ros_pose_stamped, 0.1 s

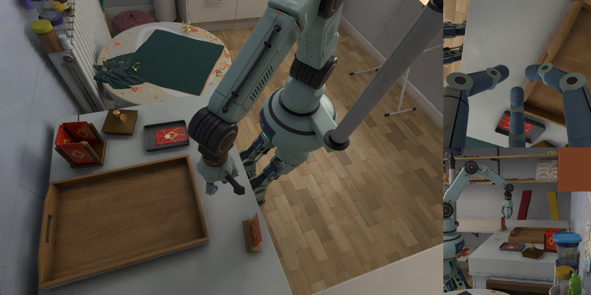R 403 280 168, -10 0 -100, 99 -14 -9, 24, tips 0 -20 147, 17 10 146, -17 10 146. Base. Camera 509 526 775, -21 -49 -85, -96 28 7
pose: {position: {x: 0.4030, y: 0.2803, z: 0.1684}, orientation: {x: -0.754, y: -0.655, z: 0.035, w: 0.033}}
gripper: {position: 0.0236}
thumb: {thumb_x: 0.0000, thumb_y: -0.0198, thumb_z: 0.1468}
index: {index_x: 0.0173, index_y: 0.0096, index_z: 0.1463}
middle: {middle_x: -0.0172, middle_y: 0.0100, middle_z: 0.1465}
base: {forward: 0.0000, left: 0.0000, turn_left: 0.000}

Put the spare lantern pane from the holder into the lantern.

pose: {position: {x: 0.3774, y: 0.3244, z: 0.1684}, orientation: {x: -0.757, y: -0.652, z: 0.022, w: 0.027}}
gripper: {position: 0.0238}
thumb: {thumb_x: 0.0000, thumb_y: -0.0199, thumb_z: 0.1468}
index: {index_x: 0.0176, index_y: 0.0097, index_z: 0.1464}
middle: {middle_x: -0.0169, middle_y: 0.0100, middle_z: 0.1462}
base: {forward: 0.0001, left: 0.0000, turn_left: 0.000}
